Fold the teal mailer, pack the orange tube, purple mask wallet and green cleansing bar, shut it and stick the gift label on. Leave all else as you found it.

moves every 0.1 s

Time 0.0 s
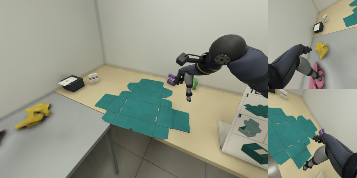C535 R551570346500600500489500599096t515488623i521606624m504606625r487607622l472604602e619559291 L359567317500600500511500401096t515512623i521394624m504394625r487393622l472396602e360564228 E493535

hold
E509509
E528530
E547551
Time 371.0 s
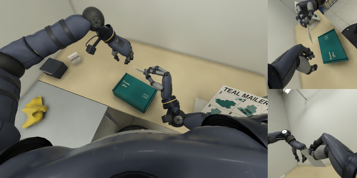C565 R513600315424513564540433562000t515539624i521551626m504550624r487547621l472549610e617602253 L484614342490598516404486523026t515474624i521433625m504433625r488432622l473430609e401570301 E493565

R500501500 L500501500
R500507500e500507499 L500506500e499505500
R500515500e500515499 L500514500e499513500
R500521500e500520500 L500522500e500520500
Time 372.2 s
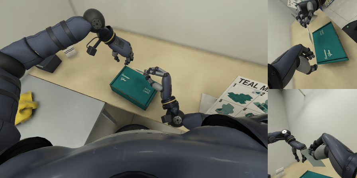C565 R514602315424513564541433562000t515539624i521551626m504551624r487547622l472549610e616602253 L484616342490598516404486523026t515474624i521433625m504433625r488432622l473430609e401570300 E493565

R500507500e501512501 L500507499e499510500
hold
hold
hold
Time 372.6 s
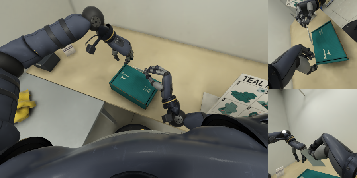C565 R514600315424513564541433562000t515539624i521551626m504551624r487547622l472549610e617602253 L484614342490598516404486523026t515474624i521433625m504433625r488432622l473430609e401569301 E493565

hold
R499509500
R499517500
R499522499500499500500
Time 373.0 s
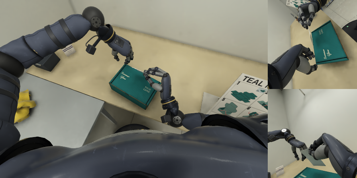C565 R513604315424513564540433562000t515539624i521551626m504551624r487547622l472549610e616603253 L484614342490598516404486523026t515474624i521433625m504433625r488432622l473430609e401569301 E493565

R498523499 L500500500
R497519497499500500500
R496514495
R495512493
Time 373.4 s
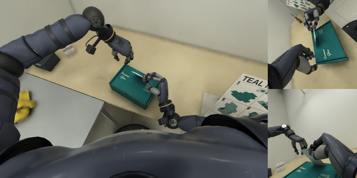C565 R512612314424513563540433563000t515539624i521551626m504551624r487547622l472549610e614605252 L484614342490598516404486523026t515474624i521433625m504433625r488432622l473430609e401569301 E493565

R494511491
R494511491
R495510491
R495511492
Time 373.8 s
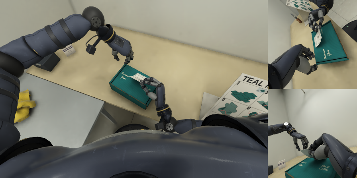C565 R510616310424513563540433563000t515539624i521551626m504551624r487547622l472549610e611608250 L484614342490598516404486523026t515474624i521433625m504433625r488432622l473430609e401569301 E493565

R494511492
R495512493
R496512493r501497499
R497511494
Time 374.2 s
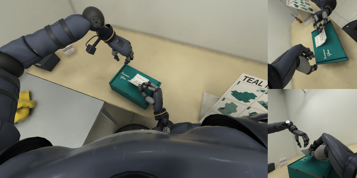C565 R508621308424513563540433563000t515539624i521551626m504551624r487547622l472549610e608610248 L484614342490598516404486523026t515474624i521433625m504433625r488432622l473430609e401569301 E493565

R497510495
R498506497
hold
hold
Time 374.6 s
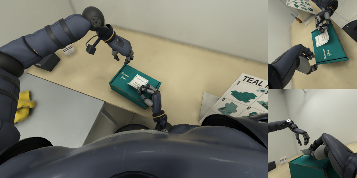C565 R507624306424513563540433563000t515539624i521551626m504550624r487547622l472549610e607611248 L484614342490598516404486523026t515474624i521433625m504433625r488432622l473430609e401569301 E493565

L508503495
L516506490
L525509484
L530511481
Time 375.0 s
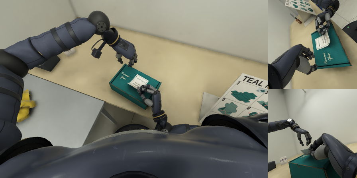C565 R507624306424513563540433563000t515539624i521551626m504550624r487547622l472549610e607611248 L490616339490598516404486522026t515474624i521433625m504433625r488432622l473430609e404571302 E493565

L533512479501500500500
L531512480
L525511484
Rt500508498i500494498r500499499 L518512489
